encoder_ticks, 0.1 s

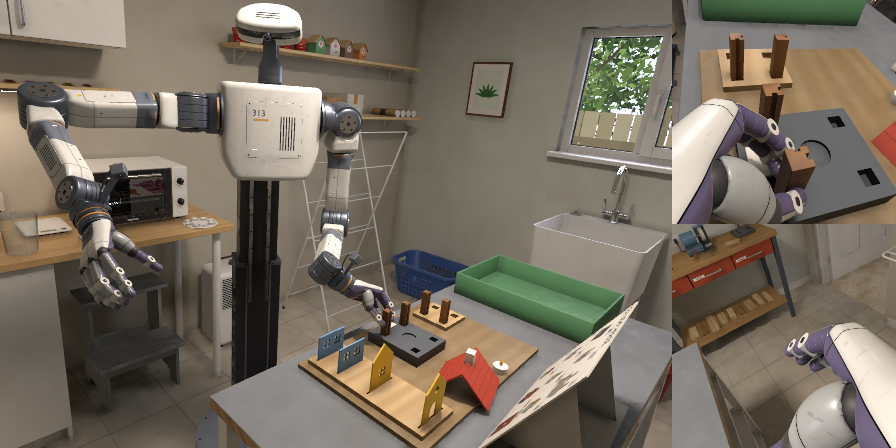R joints 95 75 -121 100 -120 5 -89, 599 -332 1170, 29 71 -64, 93 -37 0, 96, tips 15 -12 123, 21 106 124, 4 106 125, -13 107 122, -28 104 102. L joints -8 3 -24 95 -54 -94 156, 421 262 921, 63 30 -71, 44 -90 2, 16, tips 16 -30 124, 24 -61 125, 6 -61 126, -10 -43 56, -22 -41 51. Torso joints 928. Base. Camera 1392 -275 1515, -89 34 -29, 34 94 7
3129,2897,666,3189,685,2107,1031,96,15,-12,123,21,106,124,4,106,125,-13,107,122,-28,104,102,1962,2083,1776,3129,1431,980,3825,16,16,-30,124,24,-61,125,6,-61,126,-10,-43,56,-22,-41,51,928,0,0,2048

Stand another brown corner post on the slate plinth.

3130,2896,666,3189,685,2107,1031,96,15,-12,123,21,106,124,4,106,125,-13,107,122,-28,104,102,1963,2082,1776,3121,1431,984,3830,1,16,-39,122,23,-57,124,6,-57,124,-10,-42,56,-21,-41,51,928,0,0,2048
